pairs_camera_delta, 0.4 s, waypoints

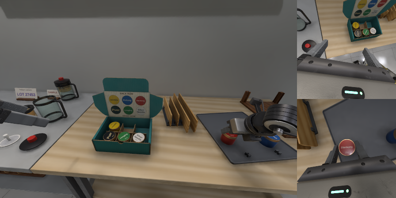R 351 138 468, 6 42 91, 99 5 -9, 51. L -312 42 291, 29 39 87, 89 23 -40, 110. Base. Camera 417, 0 -87 -49

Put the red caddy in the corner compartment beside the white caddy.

R: position x=-9 y=-66 z=-36 rotation rx=+0.1 ry=-1.3 rz=-0.7 grip=-3 | L: position x=+0 y=+0 z=+0 | base forward=+0 left=+0 turn_left=+0.0
